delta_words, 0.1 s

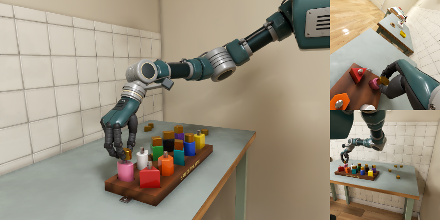R -111 217 589, 1 100 0, -56 1 -83, 17, tips 15 30 124, 24 61 126, 6 62 125, -10 43 56, -22 42 51. Base. Camera 316, 0 18 98, 100 3 0

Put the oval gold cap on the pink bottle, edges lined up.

R down 2 tipaway 0 close 15t503515495i499492498m500495498r500499500l501500500 B500500500
